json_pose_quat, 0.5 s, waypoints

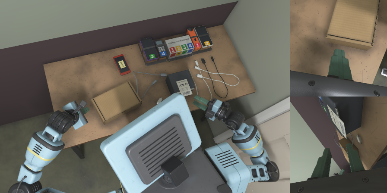R 438 -314 115, 78 55 -29, -35 0 -94, 32. L 539 219 134, 35 -50 -79, -93 -25 -26, 0. Base. Camera 153 213 1302, 30 -22 -93, -32 -94 12
{"right": {"position": [0.438, -0.314, 0.115], "rotation": [0.554, -0.672, 0.440, -0.218], "gripper": 0.032}, "left": {"position": [0.539, 0.219, 0.134], "rotation": [0.083, 0.727, -0.606, 0.312], "gripper": 0.000}, "base": [0.000, 0.000, 0.000]}

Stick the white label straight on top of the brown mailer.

{"right": {"position": [0.484, -0.305, 0.084], "rotation": [0.559, -0.678, 0.430, -0.208]}, "left": {"position": [0.540, 0.219, 0.134]}}
